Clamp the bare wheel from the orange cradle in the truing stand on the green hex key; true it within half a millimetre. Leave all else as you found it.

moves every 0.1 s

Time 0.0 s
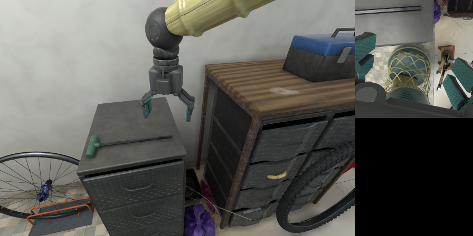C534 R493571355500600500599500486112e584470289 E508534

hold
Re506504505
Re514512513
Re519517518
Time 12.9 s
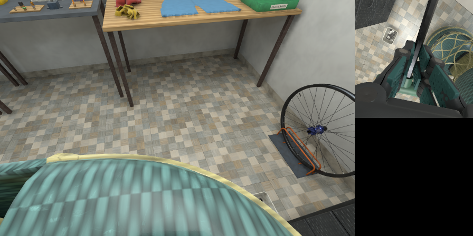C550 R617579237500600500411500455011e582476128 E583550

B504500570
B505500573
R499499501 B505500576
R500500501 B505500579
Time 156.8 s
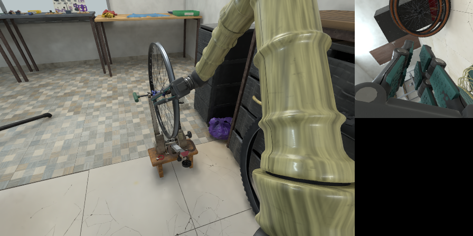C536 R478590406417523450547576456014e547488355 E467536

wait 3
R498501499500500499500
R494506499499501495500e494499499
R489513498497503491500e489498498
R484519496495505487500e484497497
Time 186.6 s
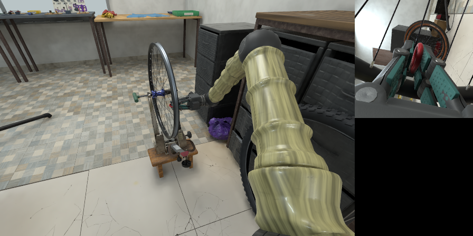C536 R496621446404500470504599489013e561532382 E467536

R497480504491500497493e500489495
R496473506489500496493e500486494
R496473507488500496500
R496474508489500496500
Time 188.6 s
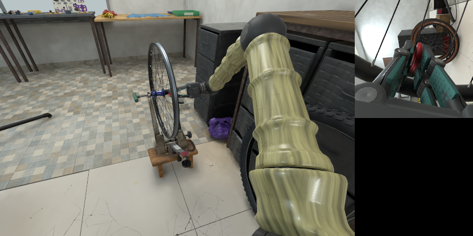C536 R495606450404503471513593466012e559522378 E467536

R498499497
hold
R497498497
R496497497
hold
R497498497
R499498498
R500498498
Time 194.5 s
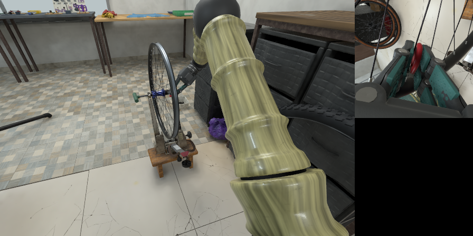C536 R495605451435562456571570493012e524511371 E467536

R498500500496506514500
R499501499495507517500
R499500499495507517500e533508507
R499500499495507517500
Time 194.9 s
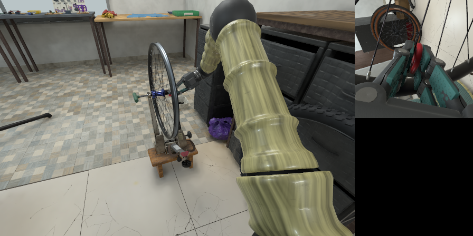C536 R494605451418540460551584481012e535513374 E467536

R499500499495507517500
R499500499495507517500
R499500499495507517500
R499501499495507517500
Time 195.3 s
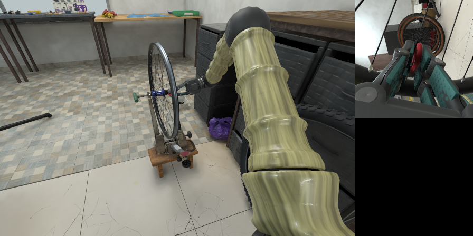C536 R494605451407515466525592470012e547519377 E467536

R499501499495507517500
R499500499495507517500e527516506
R499500499495507517500
R499500499495508517500
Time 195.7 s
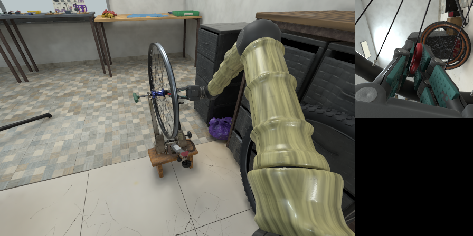C536 R494606451404488476498592462012e558526380 E467536

R500500499495507517500
R500500499495507517500
R500501499495507517500
R500501499495507517500e524525504
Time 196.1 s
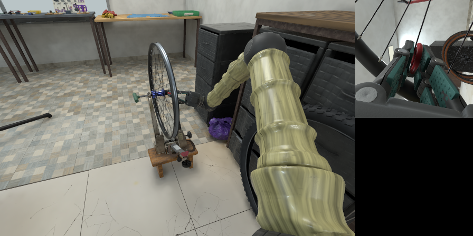C536 R494606450408463488471585456012e566534382 E467536

R500500499495507517500e533530503
R500500499495507517500
R500500500495507517500e523531503
R499500499495507517500e525534502
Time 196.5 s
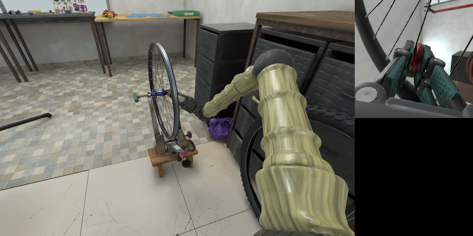C536 R493606450420440501446571455012e577546383 E467536

R501500499495506516500
R500499498497504510500e510518501
R499498497e510510499
R500499497e511505497
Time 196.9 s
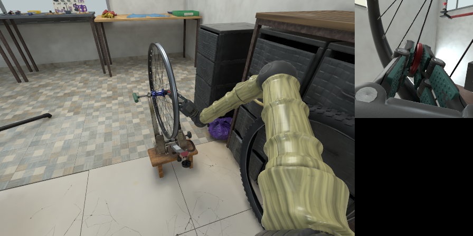C536 R493606450428431508435562455012e583555383 E467536

R500499497e509505498
R502499498e508504498
hold
R502498499
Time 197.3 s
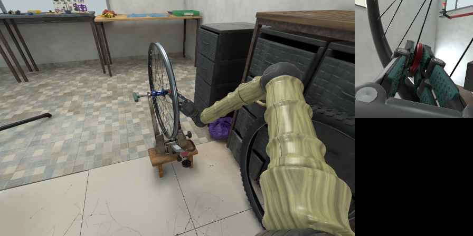C536 R493606449428431508436562455012e586556383 E467536

R502498499
R503498499
hold
R504498499
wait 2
R502498498
hold
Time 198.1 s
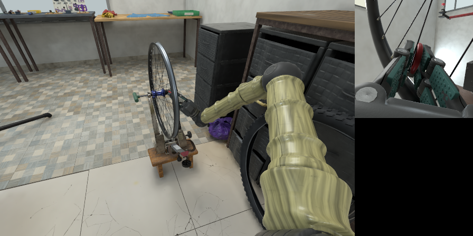C536 R494606449428431508436562455012e587556382 E467536

R501498498
R500498498
R501498498
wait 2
R500499499
R499499501
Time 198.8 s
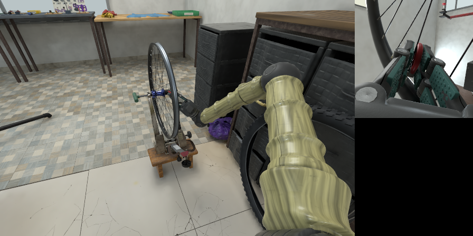C536 R493606449428431508436562455012e586556383 E467536

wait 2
R501500500
R502500500
R502499499
R502499498
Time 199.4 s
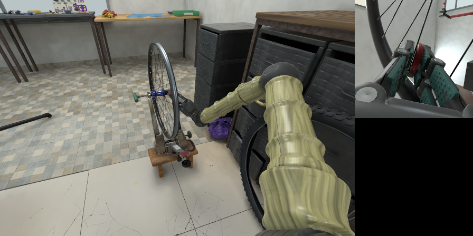C536 R493606450428431507436562455012e586556383 E467536

R501498498
R500498498
R499498498
hold
R498498497
hold
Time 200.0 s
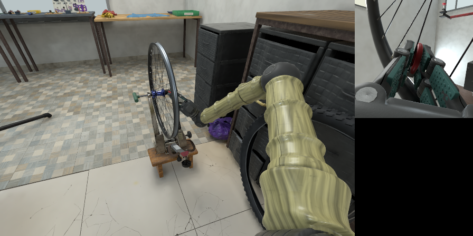C536 R493606449428431508436562455012e586556383 E467536

R497498497
hold
R499498498
R501499500
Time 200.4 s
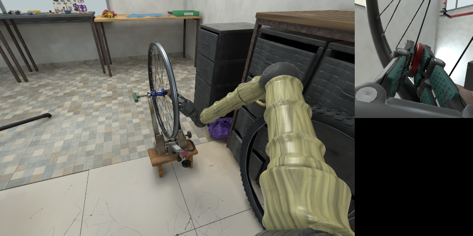C536 R493606449428431507436562455012e586556383 E467536

R502499500
R502499500
hold
R500498500
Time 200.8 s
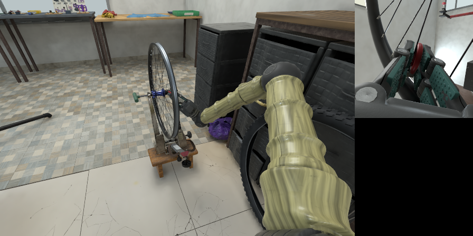C536 R493606449428431507436562455012e586556383 E467536

hold
R500499499
hold
hold
R501499500502497493500
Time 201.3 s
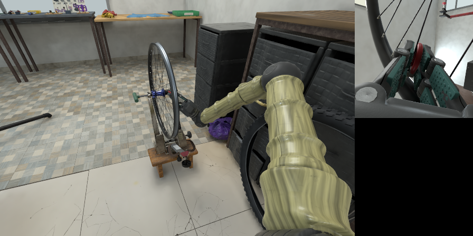C536 R493606449427432507437563455012e586556382 E467536

R501499500504494486500
R501497500505493484500
R501499500505493484500
R501499500506493482500
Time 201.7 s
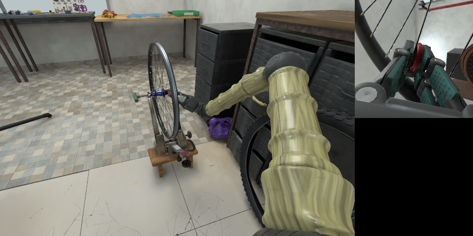C536 R494606449414450495457578455012e586548381 E467536

R501499500506493482500
R501498500505493482500e492475495
R501499500505492482500
R500498500506492482500
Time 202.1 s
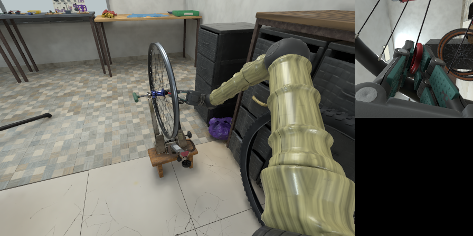C536 R494606449405474483483589458012e582537379 E467536

R500498500506493483500
R500498500506493483500e483477496
R500498500505493482500
R500498500505493482500
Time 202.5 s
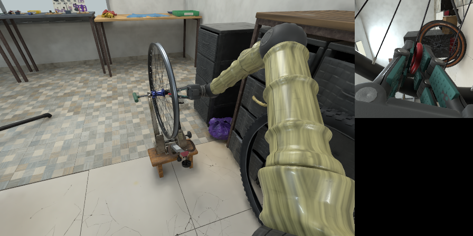C536 R495605449404499472509593464012e575528377 E467536

R499498500506493482500
R499499499506493482500
R499498500506493482500e475480495
R499498500506493483500
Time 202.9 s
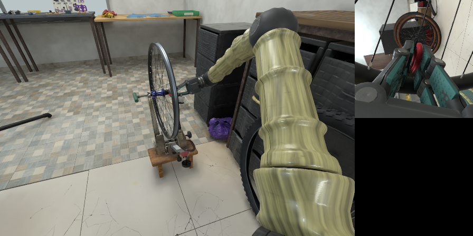C536 R495605450410525464536590474013e564519376 E467536

R499499499505493483500
R499499499505493482500e459480494
R498498499506493482500e450481493
R498498500506493482500
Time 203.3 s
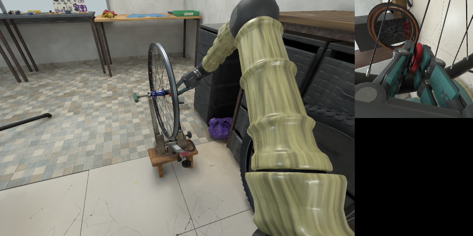C536 R495605450424549458559580485013e549512373 E467536

R498499499506494483500e451487491
R498499499505494483500e446489490
R497499499505493482500e443493490
R497500499506493482500e442497489
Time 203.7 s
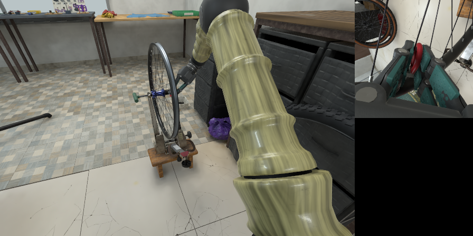C536 R495604450442569455577563497013e528508370 E467536

R497501498505494484500e446500488
R497500499503496490500
hold
hold
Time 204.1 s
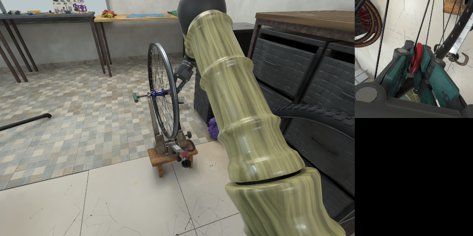C536 R495604450453576456584554503013e514508367 E467536

R498501499500501502500
R498500499499502505500
R498501499498503507500
R497502500497503507500
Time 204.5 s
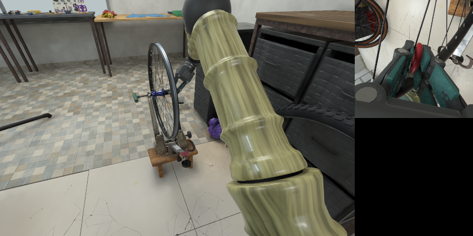C536 R495604450446572456580560499012e517508368 E467536

R497502502
R496502503499501503500
R497501501498503508500
R498501500496506514500
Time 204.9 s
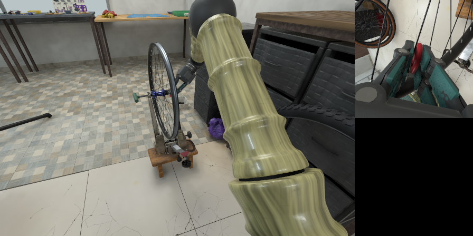C536 R494605451438565456574567495012e521510370 E467536

R498502499495508517500
R499501499495507518500
R499500499495507518500e533508508
R499500499495507517500
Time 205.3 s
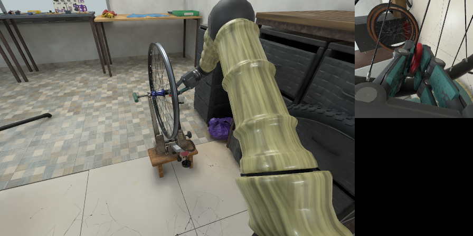C536 R494605451419543459553583482012e534513374 E467536

R499500499495507517500
R499500499495507517500
R499501499495507517500e530512506
R499500499495507517500
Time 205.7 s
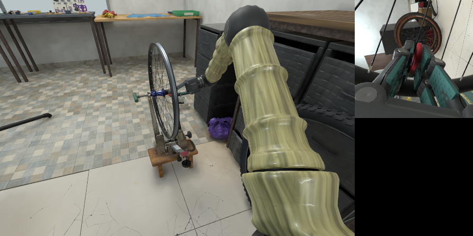C536 R494605451408518466529591471012e546518377 E467536

R499500499495507517500
R499500499495507517500
R499501499495507517500
R499501499495507517500
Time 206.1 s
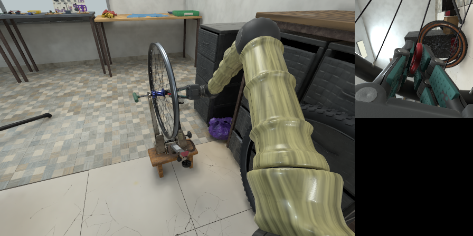C536 R494606451404491475501593462012e557525380 E467536

R499500499495507517500
R500500499495507517500e523520505
R500500499495507517500
R500500499495507517500
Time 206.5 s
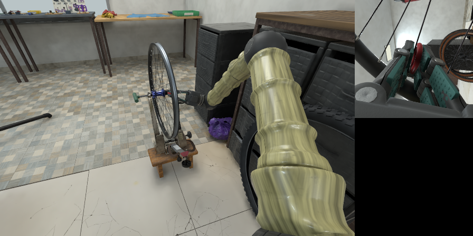C536 R494606450407466487474586457012e566533382 E467536

R499501499495507517500e521524504
R500500499495507517500e530530503
R500500499495507517500
R500500499495506516500e523528501
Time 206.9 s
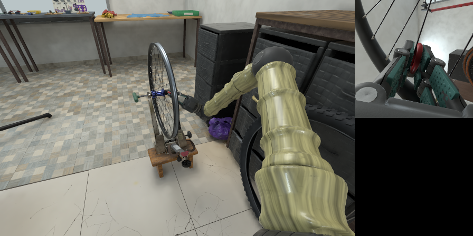C536 R493606450418443499449573455012e575544383 E467536

R498499498497504510500e519521500
R498499497e514510498
R497498496e507501498
R499498496
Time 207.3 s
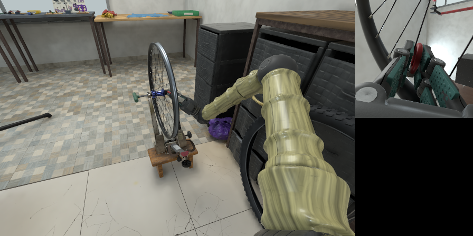C536 R493606449422438503443569455012e582550383 E467536

R500499497
hold
R501498498
R501498498
R502498498
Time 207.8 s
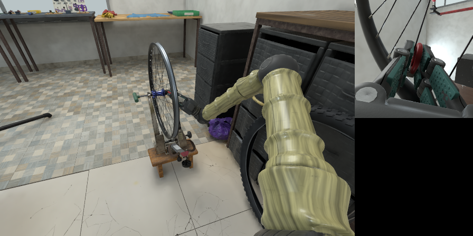C536 R493606449422438503444569455012e582550383 E467536

R502498498
R502498499
R502498498
R500499498
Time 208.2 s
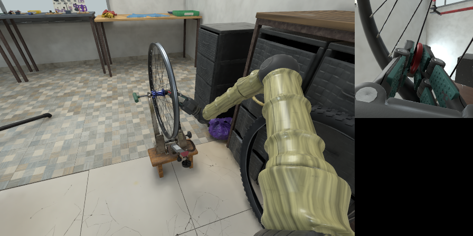C536 R494606449422438502444569455012e583550383 E467536

R499500499
R498500499
R498500498
hold
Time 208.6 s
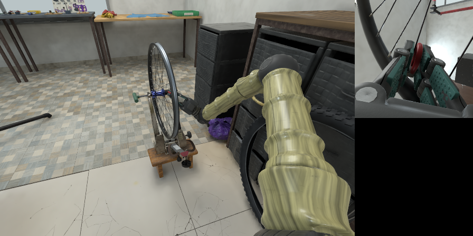C536 R493606449422438502444569455012e582550383 E467536

hold
hold
R501499500502497493500
R502498501504494486500
